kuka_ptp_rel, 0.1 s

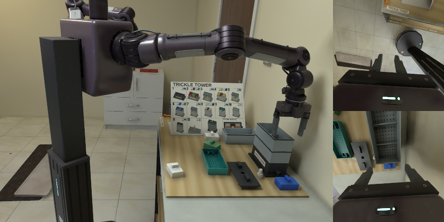R joints 109 58 -134 45 -76 27 27, 494 -617 209, 0 0 -100, 76 -65 0, 94. L joints 148 57 -131 126 -82 29 117, 383 258 336, 0 0 -100, -55 -83 0, 34. Torso joints 853. Base. Camera -451 -916 584, 66 67 -34, 73 -69 5

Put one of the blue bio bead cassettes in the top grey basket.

R: PTP_REL {A1 -1.25, A2 0.90, A3 -0.20, A4 -0.94, A5 1.10, A6 0.47, A7 -1.18}
L: PTP_REL {A1 -0.05, A2 -0.03, A3 -0.02, A4 -0.08, A5 0.02, A6 -0.01, A7 -0.04}
